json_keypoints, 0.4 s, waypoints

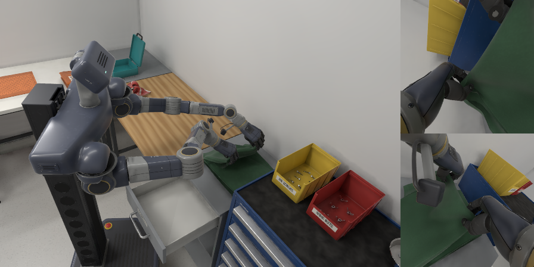R 604 114 926, 21 9 -97, 94 -27 18, 3, tips 19 45 121, 27 64 126, 5 62 125, -13 58 122, -27 57 109. L 765 205 925, 49 13 -86, -53 83 -18, 0, tips 23 -46 121, 22 -63 127, 4 -59 125, -12 -54 121, -27 -55 109. Base. Camera 309 -824 1857, 11 77 -63, 99 -8 8
{"right": {"points": [577.9, 103.9, 1043.2, 592.8, 117.4, 924.3, 614.4, 111.1, 928.5], "thumb": [19.5, 45.0, 120.9], "index": [26.5, 63.9, 126.4], "middle": [5.0, 62.0, 125.4], "ring": [-13.0, 57.6, 122.4], "little": [-27.1, 56.5, 109.3]}, "left": {"points": [705.8, 189.1, 1028.9, 759.2, 213.0, 923.6, 769.9, 196.1, 927.2], "thumb": [23.4, -46.0, 121.0], "index": [22.5, -63.4, 126.9], "middle": [4.4, -59.3, 124.8], "ring": [-12.3, -53.6, 121.2], "little": [-27.2, -54.9, 109.4]}, "base": [0.0, 0.0, 0.000]}

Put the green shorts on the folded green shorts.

{"right": {"points": [600.9, 51.6, 1002.3, 621.5, 63.7, 884.3, 640.3, 58.4, 888.7], "thumb": [20.5, 74.0, 103.8], "index": [19.5, 38.0, 115.4], "middle": [4.9, 49.8, 119.9], "ring": [-12.5, 55.5, 121.6], "little": [-27.0, 56.5, 109.3]}, "left": {"points": [728.9, 139.8, 984.5, 789.6, 161.4, 882.8, 799.7, 144.7, 887.3], "thumb": [20.6, -74.4, 103.9], "index": [19.6, -34.7, 114.7], "middle": [4.8, -50.1, 120.1], "ring": [-12.3, -53.3, 121.1], "little": [-27.1, -54.9, 109.4]}, "base": [0.1, -0.1, 0.000]}
